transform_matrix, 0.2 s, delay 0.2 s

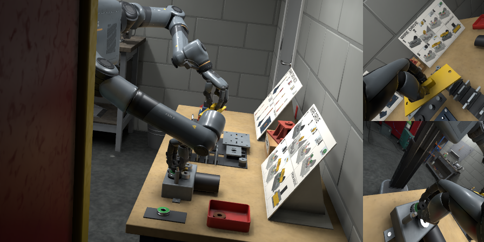R 502 -195 937, -10 8 -99, -79 60 13, 18, tips 16 30 123, 25 65 125, 6 62 125, -14 43 57. L 506 192 1045, 0 -1 -100, -100 5 0, 7, tips 17 -34 123, 24 -57 125, 6 -57 124, -14 -43 56. Base. Camera 928 -1528 1534, -29 91 -30, 94 33 10
right matrix: -0.609 -0.786 -0.103 0.502 -0.793 0.604 0.080 -0.195 0.000 0.131 -0.991 0.937; gripper: 0.018; thumb: 0.016 0.030 0.123; index: 0.025 0.065 0.125; middle: 0.006 0.062 0.125; ring: -0.014 0.043 0.057
left matrix: -0.048 -0.999 0.004 0.506 -0.999 0.048 -0.005 0.192 0.005 -0.004 -1.000 1.045; gripper: 0.007; thumb: 0.017 -0.034 0.123; index: 0.024 -0.057 0.125; middle: 0.006 -0.057 0.124; ring: -0.014 -0.043 0.056
base: 0.000 0.000 0.000

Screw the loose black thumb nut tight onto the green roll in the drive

right matrix: -0.628 -0.772 -0.093 0.504 -0.778 0.624 0.077 -0.197 -0.001 0.121 -0.993 0.938; gripper: 0.024; thumb: 0.016 0.025 0.123; index: 0.025 0.069 0.125; middle: 0.006 0.066 0.125; ring: -0.014 0.042 0.057
left gripper: 0.000; thumb: 0.024 -0.072 0.103; index: 0.022 -0.032 0.111; middle: 0.006 -0.038 0.113; ring: -0.013 -0.043 0.056
